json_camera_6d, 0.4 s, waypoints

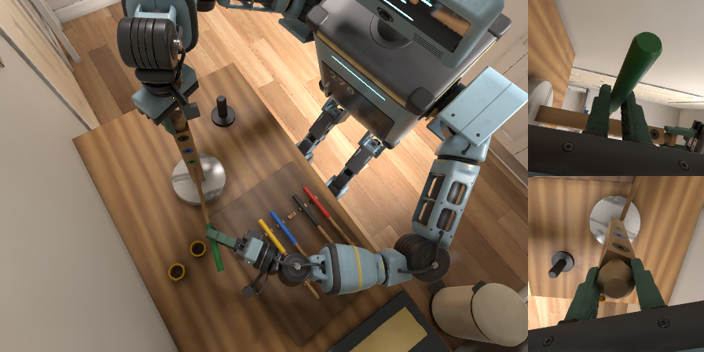R -178 -114 657, -5 38 92, -61 72 -33, 35. L -124 138 751, -92 -38 8, 6 -35 -94, 14. Base. Camera 925, 5 -37 -93
{"right": {"position": [-0.178, -0.114, 0.657], "rotation": [0.795, 0.575, -0.196, -0.605, 0.723, -0.334], "gripper": 0.035}, "left": {"position": [-0.124, 0.138, 0.751], "rotation": [-0.381, 0.858, -0.345, 0.059, -0.350, -0.935], "gripper": 0.014}, "base": [0.000, 0.000, 0.000]}

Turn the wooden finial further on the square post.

{"right": {"position": [-0.179, -0.114, 0.657], "rotation": [0.790, 0.580, -0.199, -0.611, 0.716, -0.338], "gripper": 0.025}, "left": {"position": [-0.129, 0.126, 0.749], "rotation": [-0.391, 0.853, -0.345, 0.060, -0.351, -0.935], "gripper": 0.000}, "base": [0.000, 0.001, 0.000]}
